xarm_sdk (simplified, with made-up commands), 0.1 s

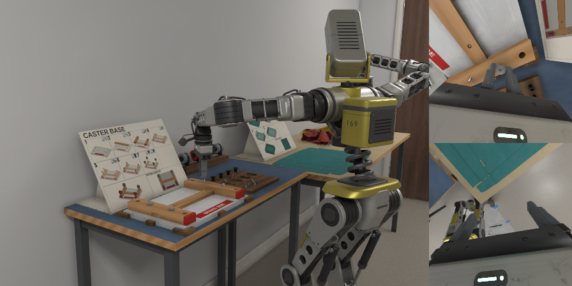R 291 -408 319, 0 0 -100, 0 -100 0, 110. L 325 446 81, 0 0 -100, 95 -30 0, 21. Base. Camera -991 1247 506, 82 -53 -19, -54 -84 0
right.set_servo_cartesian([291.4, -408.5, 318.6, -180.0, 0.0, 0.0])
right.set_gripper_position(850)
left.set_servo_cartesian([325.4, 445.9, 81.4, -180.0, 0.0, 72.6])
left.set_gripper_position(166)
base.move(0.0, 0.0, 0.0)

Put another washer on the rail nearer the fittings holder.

right.set_servo_cartesian([291.6, -408.4, 318.6, -180.0, 0.0, 0.0])
left.set_servo_cartesian([325.1, 444.3, 68.3, -180.0, 0.3, 72.6])
left.set_gripper_position(0)
